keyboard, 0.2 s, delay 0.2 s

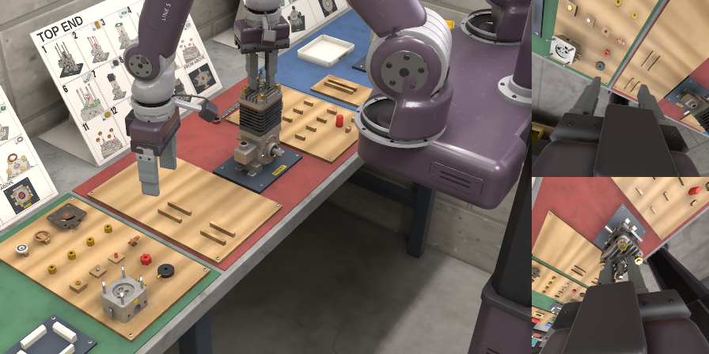R 4 703 1271, 0 100 0, 95 0 32, 26. L -166 737 998, 0 100 0, 26 0 97, 68. Base. Camera 1771, 1 59 80, 100 -2 0

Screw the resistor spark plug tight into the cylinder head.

R> f1 q25
